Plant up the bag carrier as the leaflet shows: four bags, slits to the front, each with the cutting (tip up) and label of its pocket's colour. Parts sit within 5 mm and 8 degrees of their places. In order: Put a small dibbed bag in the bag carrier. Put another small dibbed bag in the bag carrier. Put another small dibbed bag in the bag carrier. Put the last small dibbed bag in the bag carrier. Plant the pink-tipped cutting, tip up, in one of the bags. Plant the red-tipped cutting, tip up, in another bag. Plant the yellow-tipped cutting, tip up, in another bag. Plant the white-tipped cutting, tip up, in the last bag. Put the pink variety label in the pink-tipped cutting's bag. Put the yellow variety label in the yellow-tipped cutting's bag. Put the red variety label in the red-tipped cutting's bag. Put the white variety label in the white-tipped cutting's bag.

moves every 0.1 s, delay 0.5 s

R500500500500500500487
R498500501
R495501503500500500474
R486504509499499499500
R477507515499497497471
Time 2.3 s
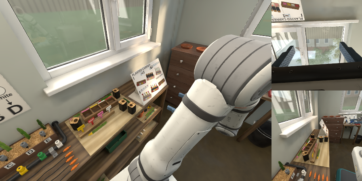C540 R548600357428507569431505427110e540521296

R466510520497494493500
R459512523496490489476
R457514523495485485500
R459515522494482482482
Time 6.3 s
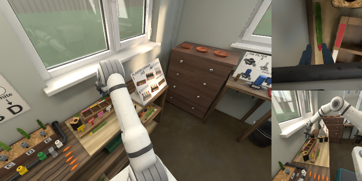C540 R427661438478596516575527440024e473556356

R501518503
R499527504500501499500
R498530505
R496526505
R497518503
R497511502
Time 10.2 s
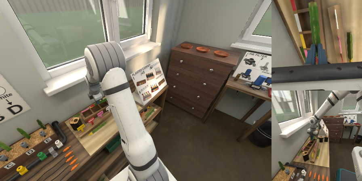C540 R432646397489598515559519421005e478530327

R518541484498506499500
R510536491
R505528496
R502517499500500500500
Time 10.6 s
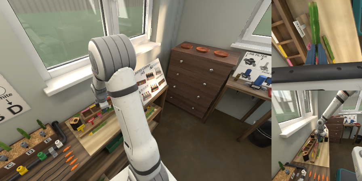C540 R447651381494599512546513412005e484525320

R501509500
R500504500
hold
R500500500
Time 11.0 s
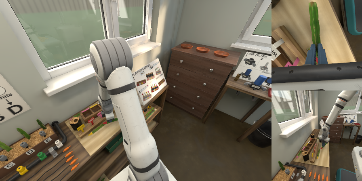C540 R455667373497600509538509408005e481529326

hold
hold
R500503499499501499500
R500507499498501498500
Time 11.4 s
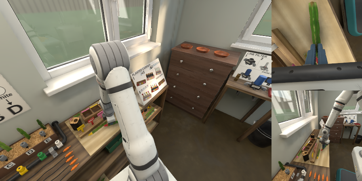C540 R456672373497600509537509408005e479531330

R500508500498500498500
R500505500499500499511
hold
R500501499
hold
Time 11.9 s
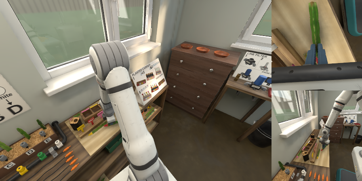C540 R456673372497600508537509408005e479532330

hold
hold
R500496500
R501492500
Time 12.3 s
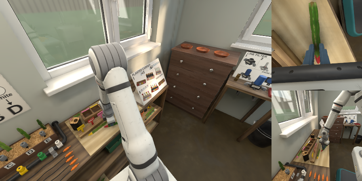C540 R456675372499600506537506407016e478533332

R503481500500499500500
R506472501500498499513
R514463509501494497500
R523460517502490494526
R531462525503486492500
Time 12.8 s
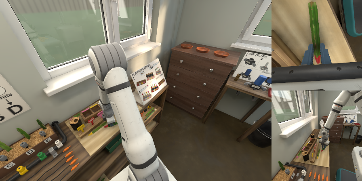C540 R456675372499600506537506407016e478533332

R534466529504485491529
R537472533504484491500
R539477536504484490520
R540485537504484490500
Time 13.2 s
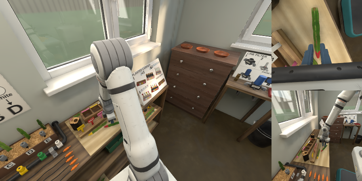C540 R458664374500600507541506409017e483528325

R538492536504485491500
R531503530502489493500
R523511523501493496500
R512513514501497498500
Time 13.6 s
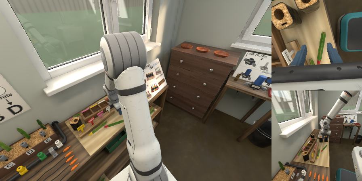C540 R472650385509599512559505419053e491523320

R506510506
hold
hold
R500500500
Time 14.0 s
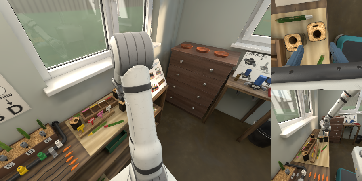C540 R487647398517597519574500433064e495524323

hold
R500501500
R501505501500498500500
R502510501500496500500
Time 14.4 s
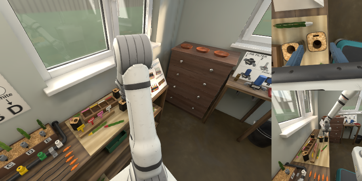C540 R491651402518596520576499435064e496526328

R503516503
R504521505500498500500
R504521505
R503518504500499500500
R502512502
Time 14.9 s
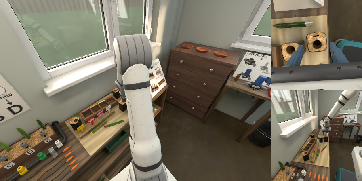C540 R491651402518596520576499435064e496527328

R501508502
hold
hold
hold
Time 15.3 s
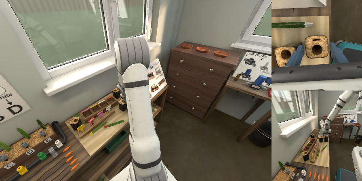C540 R492659403517596521579499438064e495530334

hold
R500500500500500500479
hold
hold
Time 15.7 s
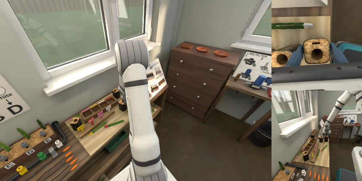C540 R493663404517596521579499439064e495532337

hold
hold
hold
R501497500
R500491500
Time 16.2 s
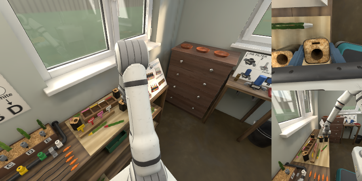C540 R493663404517596521579499439055e495532337

R499479500500499500500
R498467500500496500500
R494456501500490500500
R489450502500485500500
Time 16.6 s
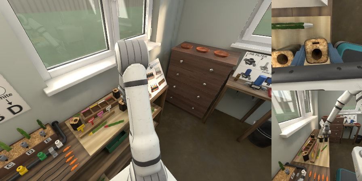C540 R493663404517596521579499439050e495532337

R483452503500480500500
R478458505500477500500
R471466506500475500500
R465471507500474500500
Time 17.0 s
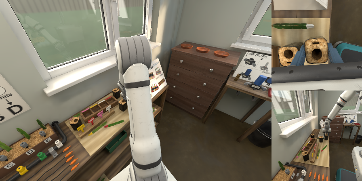C540 R492653404516596521581499442050e496529332

R460480507500474500500
R456488508500474500500
R454498508500474500500
R454504508500474501500
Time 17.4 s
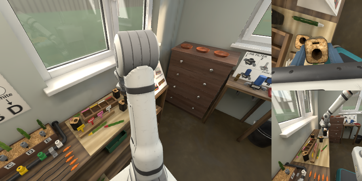C540 R485635406510596525595499468050e498523320

R455510508500474501500
R457515508500474501500
R458520507500474500500
R460523506500475500500
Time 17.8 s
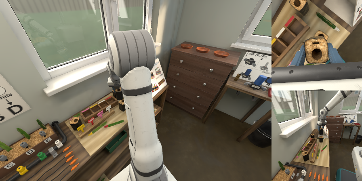C540 R468627409500596527600499504050e495522318

R464527505500479500500
R468530505500483501500
R478528504500489501500
R487523502500494501500
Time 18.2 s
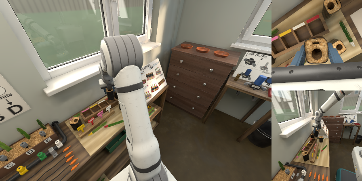C540 R450632413490596524592500540050e489526325

R494515501
R498509500
hold
hold
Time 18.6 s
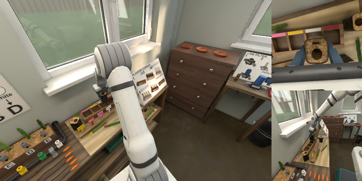C540 R436644415483597520577500564050e481533334

hold
hold
R500502500501500500500
R499506500
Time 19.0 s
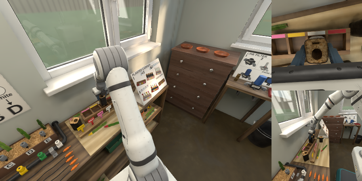C540 R433650416482596520575501566050e478537338

R499513500
R500519500
R500520500
R500517500
R500510500
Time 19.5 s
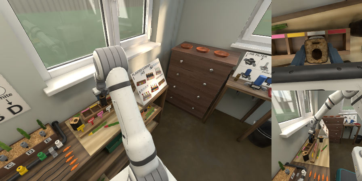C540 R433650416482596520575500566050e478537338

R501506499500500500510
R500502500501500501508
R500501500
R500500500500500500500
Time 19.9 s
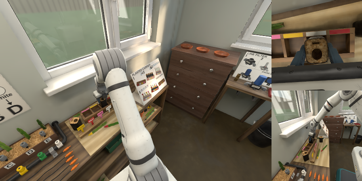C540 R433658416482596520575500566050e476540341

hold
hold
hold
R501496499
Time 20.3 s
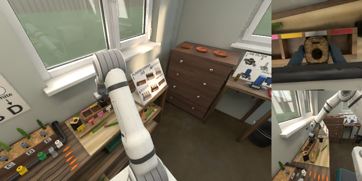C540 R433660416481596521575500566058e476541342

R502492498
R504483496
R507474494500500500513
R516466493500499500500
R527464491499497499518
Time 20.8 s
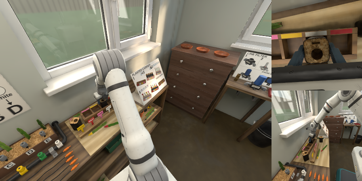C540 R433660416482596521575500566058e476541342

R539470492498495498500
R548479494498493498500
R553489496498492498500
R554496497498492497500
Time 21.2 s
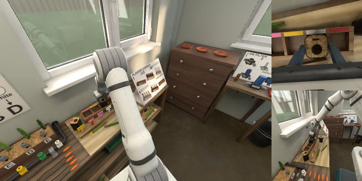C540 R435654414481596521575500566060e478538338

R552506498498493497500
R547514499498493498500
R535521501498495498500
R521522502
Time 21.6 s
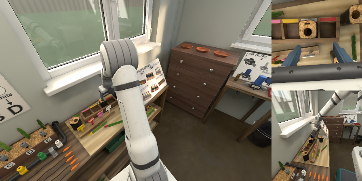C540 R449642411482597518570500571078e487530331

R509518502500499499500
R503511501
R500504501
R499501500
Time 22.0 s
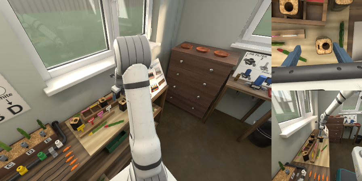C540 R470643410482598513562500578078e496528331

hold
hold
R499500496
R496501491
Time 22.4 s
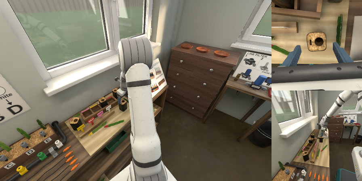C540 R475650410483598512560500580078e497530335

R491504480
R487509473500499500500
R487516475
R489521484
